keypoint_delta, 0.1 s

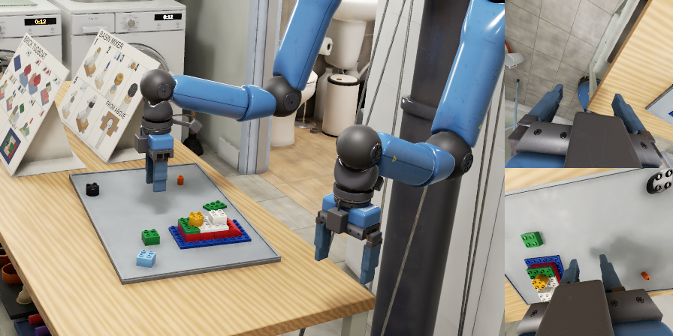R -169 717 1645, 1 100 0, -41 1 91, 41. L 209 678 1244, 0 100 0, -70 0 72, 94. Base. Camera 808, 3 38 93, 100 -7 0

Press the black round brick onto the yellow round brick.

R450505528501501502498500501 L500500500 B500500500
